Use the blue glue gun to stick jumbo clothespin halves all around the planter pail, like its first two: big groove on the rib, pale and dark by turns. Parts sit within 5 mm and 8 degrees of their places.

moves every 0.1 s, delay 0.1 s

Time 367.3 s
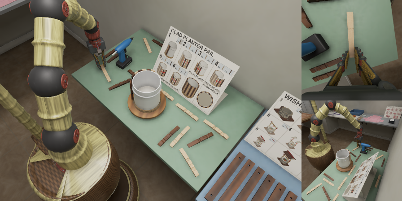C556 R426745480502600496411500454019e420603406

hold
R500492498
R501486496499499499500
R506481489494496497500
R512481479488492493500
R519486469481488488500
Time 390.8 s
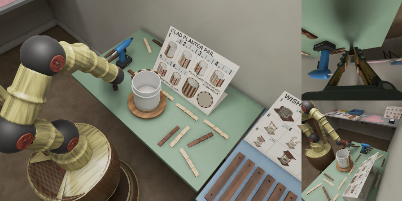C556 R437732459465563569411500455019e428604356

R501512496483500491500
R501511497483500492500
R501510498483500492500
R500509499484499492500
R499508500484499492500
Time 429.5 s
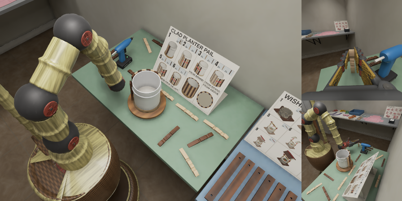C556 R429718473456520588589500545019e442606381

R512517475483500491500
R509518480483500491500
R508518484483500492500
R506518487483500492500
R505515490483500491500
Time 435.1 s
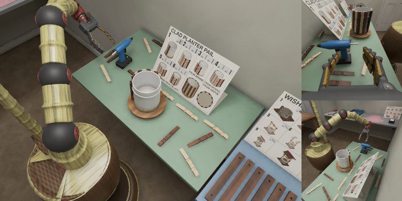C556 R437715489567550445437499422080e404636435

R508504514
R503501504501498499500
hold
hold
R505502495501499500500
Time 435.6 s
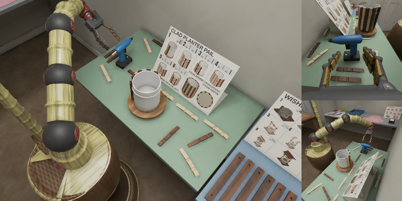C556 R443719501568550446438499422080e406645440

R511507491501498500500
R520513484500498500500
R527518478500497500500
R529519477
R526516479
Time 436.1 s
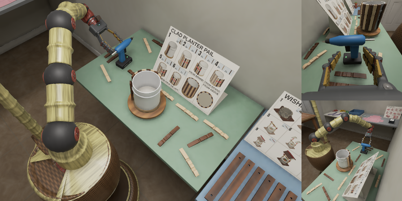C556 R451725495570550448440500420080e409640437

R518511485
R510506491
R504501496
hold
hold
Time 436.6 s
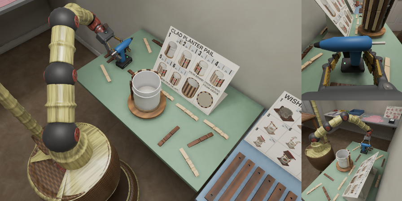C556 R459731489570550449441500419080e414637436

R500498499500500500482
hold
hold
R500498498
hold
hold
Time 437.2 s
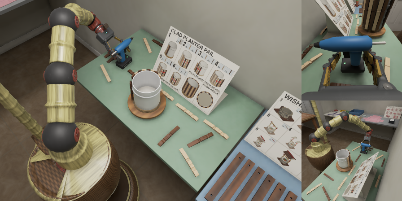C556 R459731489570550449441500419076e414637436

hold
hold
R500498498500500500491
hold
hold
hold
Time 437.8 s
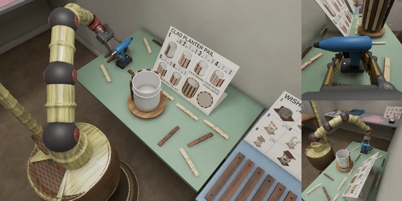C556 R459731489570550449441500419061e414637436

hold
hold
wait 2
R500494499
R500490498
R498484492500503500500
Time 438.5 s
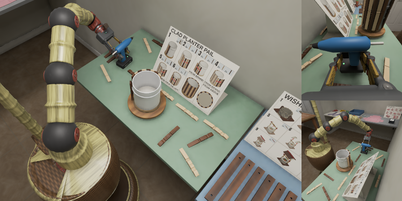C556 R459730489570550449441500419053e414637436

R496480483499507501500
R492480471499512501500
R489483460498517502500
R487487453498521502500
R486488451498523503500
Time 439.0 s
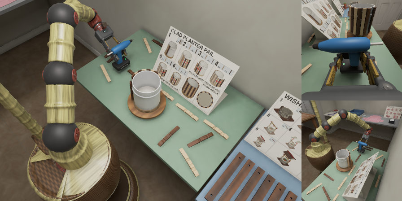C556 R456722476557550435427497432053e416630432

R486488450498523503500
R486488450498523503500
R486489450498523503500
R485489451498523504500
R485488451498523504500
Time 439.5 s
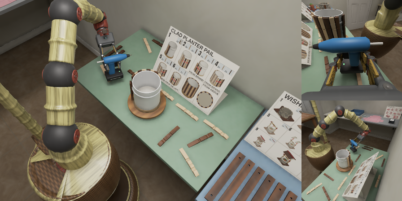C556 R448718450525550417406491466053e423620424

R485488451499523504500
R486489452499522504500
R487489456500520504500
R490491467500516503500
R494493479500511501500
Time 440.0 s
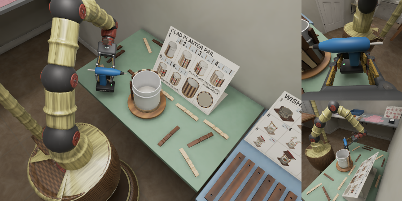C556 R441713426489550414401484503053e432608412

R497496490
hold
hold
R500498498
R500498498500500501500
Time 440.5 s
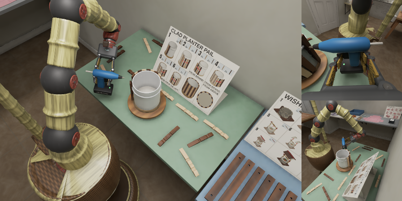C556 R440712423483550415402483509053e434605408

R500498498
R502498498
R505498497
R510499495
R515499494
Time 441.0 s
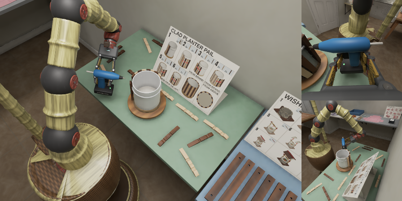C556 R441712422483549415402482510053e434605408

R515499494
R512499495
R507499496
hold
R501498499
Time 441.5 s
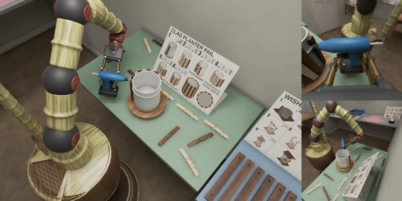C556 R447713420483549415402482510053e438605407

R500498499500500500495
hold
hold
hold
hold
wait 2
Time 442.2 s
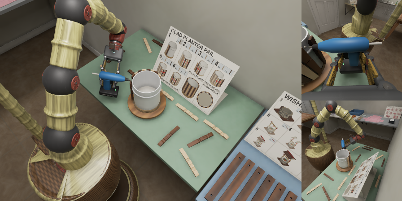C556 R447713420483549415402482510049e438605407

R500501499
R500505499
R500508499
R500508499
R500508499
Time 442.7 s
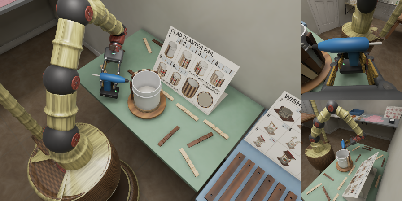C556 R447716420483549415402482510049e438607408

R500508498
R500508498
R500507498500500500504
R500504499
hold
